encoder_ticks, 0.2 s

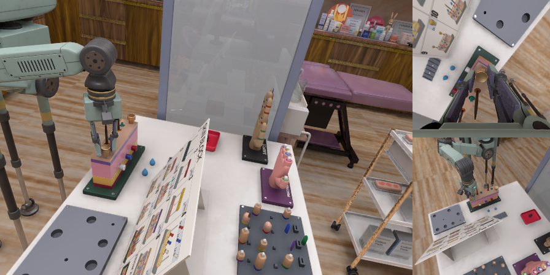R joints 84 113 -74 95 -66 102 70, 640 -248 163, 1 0 -100, -79 -62 -1, 25. Torso joints 553. Camera 986 -801 622, -12 84 -53, 96 23 14
2999,3329,1203,3134,1303,3208,2841,25,553

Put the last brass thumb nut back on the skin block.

2997,3329,1199,3131,1304,3210,3076,22,553
